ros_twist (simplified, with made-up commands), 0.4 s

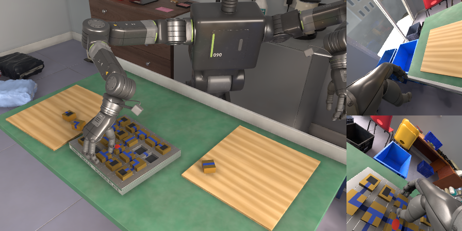R 555 -490 43, 0 0 -100, 63 -78 0, 39, tips 15 19 124, 24 73 125, 6 73 125, -10 43 56, -22 42 51. L 524 251 141, 0 0 -100, -100 2 0, 38, tips 15 -20 124, 24 -73 126, 6 -73 126, -10 -40 66, -22 -39 60. Base. Camera 1321 -334 704, -82 7 -57, 9 100 0

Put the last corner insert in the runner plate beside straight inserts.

right_twist: {linear: {x: -0.080, y: -0.045, z: 0.093}, angular: {x: 0.00, y: 0.00, z: 0.22}}
right_gripper: {position: 0.039}
right_thumb: {thumb_x: 0.001, thumb_y: 0.002, thumb_z: 0.000}
right_index: {index_x: 0.000, index_y: 0.000, index_z: 0.000}
right_middle: {middle_x: 0.000, middle_y: -0.003, middle_z: 0.000}
right_ring: {ring_x: 0.000, ring_y: -0.005, ring_z: 0.010}
right_little: {little_x: 0.000, little_y: -0.003, little_z: 0.007}
left_twist: {linear: {x: 0.001, y: 0.001, z: -0.001}, angular: {x: 0.00, y: 0.00, z: 0.00}}
left_gripper: {position: 0.038}
left_thumb: {thumb_x: 0.000, thumb_y: 0.000, thumb_z: 0.000}
left_index: {index_x: 0.000, index_y: 0.000, index_z: 0.000}
left_middle: {middle_x: 0.000, middle_y: 0.000, middle_z: 0.000}
left_ring: {ring_x: 0.000, ring_y: 0.000, ring_z: 0.000}
left_little: {little_x: 0.000, little_y: 0.000, little_z: 0.000}
cmd_vel: {linear: {x: 0.000, y: 0.000}, angular: {z: 0.000}}
